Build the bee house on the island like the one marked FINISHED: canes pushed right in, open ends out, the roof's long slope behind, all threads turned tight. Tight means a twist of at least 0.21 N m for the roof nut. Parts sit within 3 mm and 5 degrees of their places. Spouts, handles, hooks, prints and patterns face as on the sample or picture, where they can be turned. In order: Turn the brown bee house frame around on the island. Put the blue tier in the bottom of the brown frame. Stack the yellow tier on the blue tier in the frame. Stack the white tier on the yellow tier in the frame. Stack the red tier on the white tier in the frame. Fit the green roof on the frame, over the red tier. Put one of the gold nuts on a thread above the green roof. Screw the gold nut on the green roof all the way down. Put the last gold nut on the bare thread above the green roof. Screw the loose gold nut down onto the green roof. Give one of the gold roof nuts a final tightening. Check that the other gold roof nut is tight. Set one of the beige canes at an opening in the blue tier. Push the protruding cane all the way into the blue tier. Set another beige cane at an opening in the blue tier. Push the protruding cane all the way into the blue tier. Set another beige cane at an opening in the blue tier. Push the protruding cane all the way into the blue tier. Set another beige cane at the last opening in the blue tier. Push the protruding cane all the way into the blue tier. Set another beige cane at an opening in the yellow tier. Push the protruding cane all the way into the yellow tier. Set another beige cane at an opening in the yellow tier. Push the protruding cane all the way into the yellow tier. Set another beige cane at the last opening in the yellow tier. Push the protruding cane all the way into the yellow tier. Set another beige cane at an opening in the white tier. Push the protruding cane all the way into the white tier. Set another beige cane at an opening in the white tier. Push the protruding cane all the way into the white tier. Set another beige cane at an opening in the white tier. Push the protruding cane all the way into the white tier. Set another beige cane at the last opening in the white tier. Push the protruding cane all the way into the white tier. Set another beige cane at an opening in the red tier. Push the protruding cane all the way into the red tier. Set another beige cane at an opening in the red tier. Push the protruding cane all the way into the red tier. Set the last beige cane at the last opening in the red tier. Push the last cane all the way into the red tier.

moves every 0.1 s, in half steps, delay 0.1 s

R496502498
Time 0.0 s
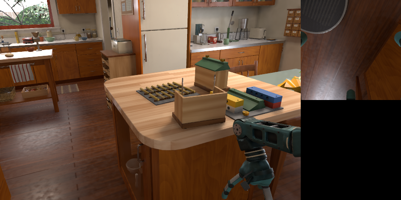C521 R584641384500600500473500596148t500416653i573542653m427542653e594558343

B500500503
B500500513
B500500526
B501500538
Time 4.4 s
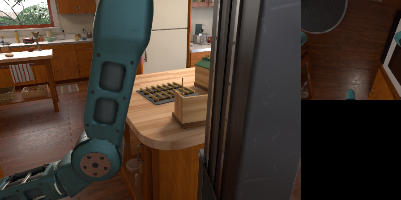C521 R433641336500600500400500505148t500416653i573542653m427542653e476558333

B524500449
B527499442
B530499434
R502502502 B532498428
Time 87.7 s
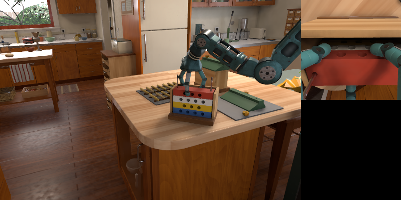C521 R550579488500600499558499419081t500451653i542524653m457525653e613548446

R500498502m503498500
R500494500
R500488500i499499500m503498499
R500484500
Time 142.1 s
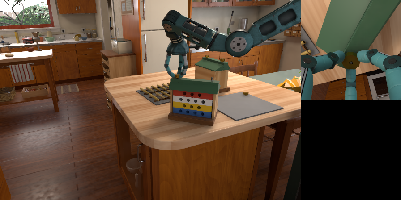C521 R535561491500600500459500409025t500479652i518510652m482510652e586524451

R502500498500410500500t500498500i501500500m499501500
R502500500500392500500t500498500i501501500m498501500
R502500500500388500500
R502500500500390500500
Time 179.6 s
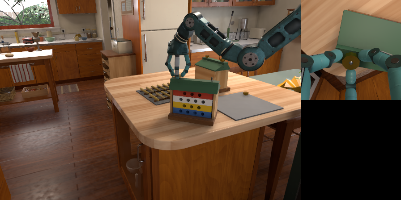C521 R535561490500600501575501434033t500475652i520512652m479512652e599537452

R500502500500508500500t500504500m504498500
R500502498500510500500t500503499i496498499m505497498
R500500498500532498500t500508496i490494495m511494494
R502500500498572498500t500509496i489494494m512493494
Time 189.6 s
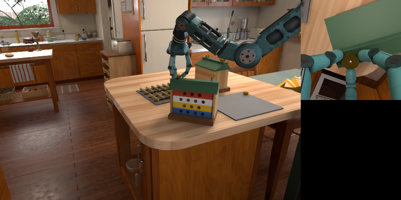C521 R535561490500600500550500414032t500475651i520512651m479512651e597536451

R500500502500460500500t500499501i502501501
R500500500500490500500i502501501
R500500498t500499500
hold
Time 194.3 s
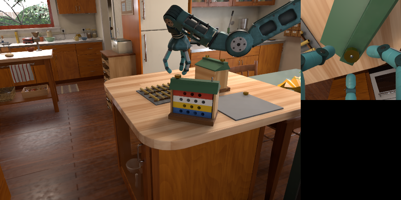C521 R537555492498600502454501411059t500462652i533519652m467519652e586523452

R559508555500490500500
R585522565500488500500
R599530567500490500500
R607538561498490500500
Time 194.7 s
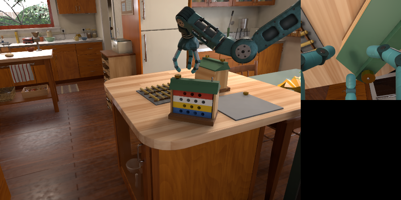C521 R553559505498600502461501408059t500462652i533519652m467519652e597533457

R607542555498492498500
R605546553498492498500
R605546555498490498500
R605546555500490498500
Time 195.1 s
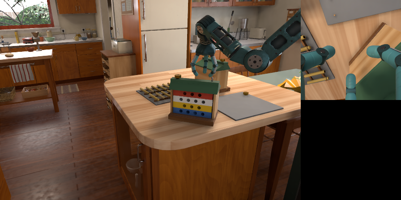C521 R577569517499600500467500405059t500462652i533519652m467519652e614543461

R605546555500492498500
R607546553500492498500
R607546553500492498500
R607546551500492498500
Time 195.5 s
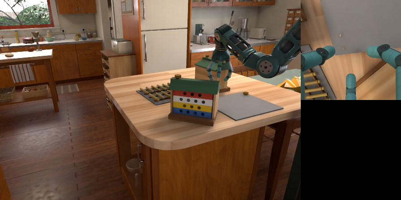C521 R600579529500600499474499404060t500462652i533519652m467519652e628548462

R607546549502490498500
R607546549502490500500
R607546549502492500500
R607548549502492500500
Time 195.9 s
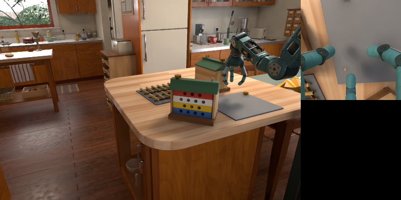C521 R624589540500600499480499402060t500462652i533519652m467519652e639551462

R604546547502492500500
R586540539502492500500
R564534529
R536524516502498498500
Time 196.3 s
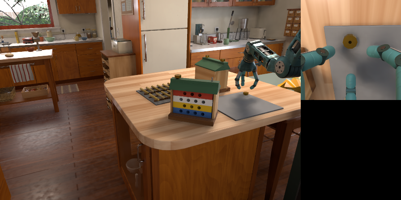C521 R642598548500600500486500401060t500462652i533519652m467519652e647550466

R514516506
hold
R500502500
hold
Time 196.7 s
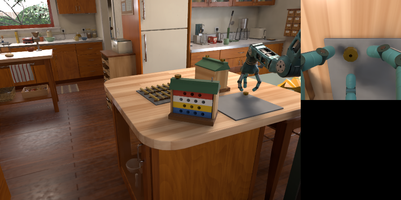C521 R644601549501600500486501401060t500462652i533519652m467519652e647550466

hold
R498510500500498502500t500502500i499499500m502499500
R496522498498498502500t500508500i494496500m507496500
R498528498t500511500i491495500m510494500
R498528500t500511500i491495500m510494500
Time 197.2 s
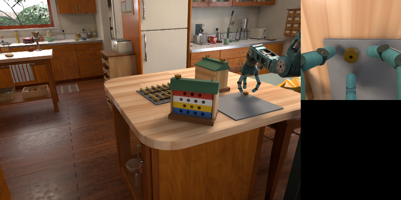C521 R644604549500600500487500401052t500466652i530517652m471517652e647550466

R500520500t500511500i491495500m510494500
R500512500t500504500i492495500m504498500
Rt500504500i497498500m504498500
Rt500502500i497498500m502499500
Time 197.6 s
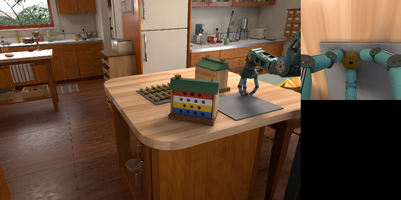C521 R644608549500600500487499401030t500477652i520512652m480511652e647550466

Rt500504499i497498499m505497498
Rt500510495i488493494m513492493
Rt500517492i480488488m521488487
Ri480488488m521488488
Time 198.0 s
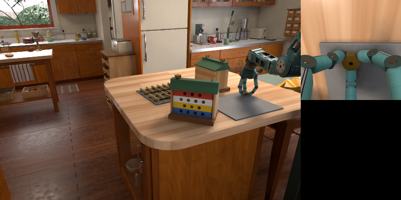C521 R644608549500600500487500401024t500480651i518510651m483510651e647550466

Rm521488488
Rt500516492i480489489m522487487
Rt500515492
Ri481489489m521488487
hold
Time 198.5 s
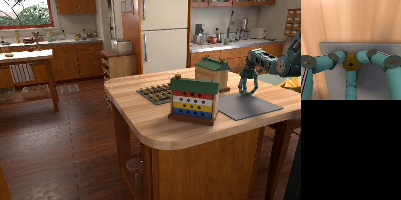C521 R644608549500600500487500401023t500481651i517510651m483510651e647550466

R500496500
R500492500
R500486500
R500480500
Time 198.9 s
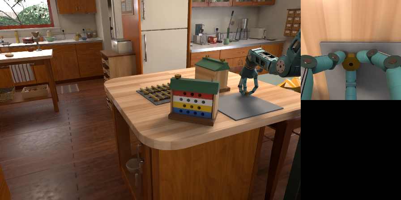C521 R644606549500600500487500401023t500481651i517510651m483510651e647550466

R500480500
R500480500i480489489m522487487
R498474498
R492464494
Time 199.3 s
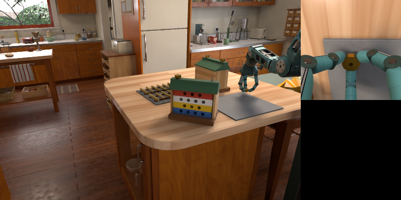C521 R644601549500600500487500401023t500481651i517510651m483510651e647550466

R472452482502498498500
R452444465502496496500
R431444447502494496500
R417448437502492494500
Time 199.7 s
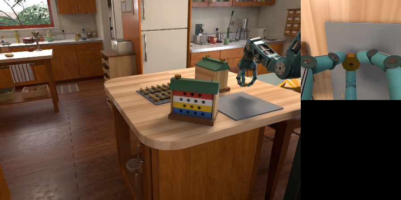C521 R634590542502600502490502401023t500481651i517510651m483510651e644552462

R411452429504492494500
R409452429504492496500
R409454429502492496500
R409454429502490496500
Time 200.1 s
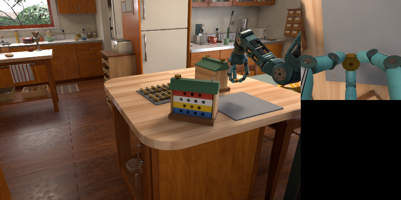C521 R615579527505600506496506400023t500481651i517510651m483510651e637554454

R407454429502490496500
R407456427502490496500
R409456427502490496500t500515493i480490489
R411454427502490498500
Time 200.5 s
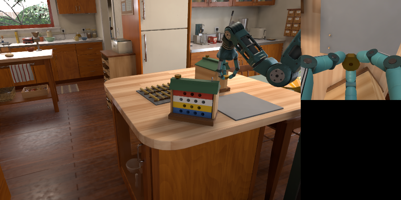C521 R595570511508599509504509400023t500481651i517510651m483510651e628553450

R413452425502490498500
R417454421502488500500i481490489m521487487
R421454415502486502500
R425454411502486502500i481490489
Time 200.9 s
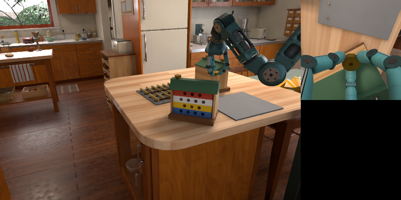C521 R577559494507599512513511401023t500481651i517510651m483510651e616550446

R427458409502484504500i481490489
R427464407500484504500i481490489
R427472405498484504500i481490490
R427480405498484504500i481491490
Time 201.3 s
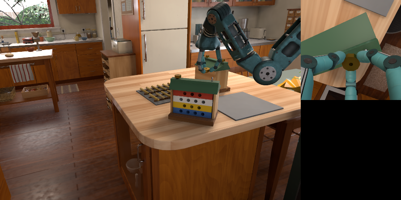C521 R560551474503599514524513404023t500481651i517510651m483510651e605546438

R427490405496484504500i481491489
R425496403492484502500i481491489m521488488
R423498405490484502500i481491489
R423496407488484502500i481491490
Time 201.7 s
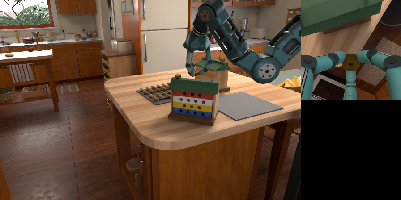C521 R544550453501600510535509407023t500481651i517510651m483510651e597541428

R425492411486486502500i481491490
R433490419488488500500i480491490
R451492439490490500500i480491490
R470496462492494502500i480491489
